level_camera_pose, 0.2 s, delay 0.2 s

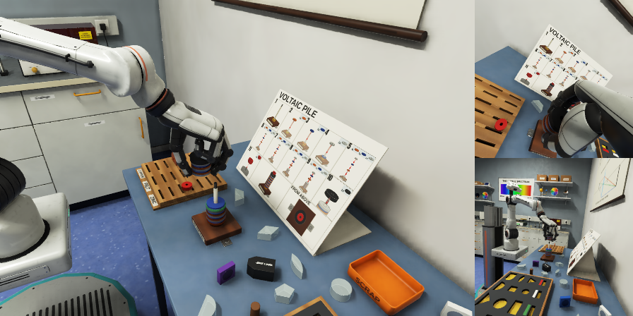R -83 420 645, 1 100 -1, 94 -1 33, 41, tips 22 36 176, 34 98 178, 8 98 178, -14 61 79, -31 59 72. Camera 576, 1 52 86, 100 -2 0
R479605411501600499594499533041t500500500i500500500m500500500r500500500l500500500

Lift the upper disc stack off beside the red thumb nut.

R472621421501600500592499539026t500519496i499491498m501490497l501499501
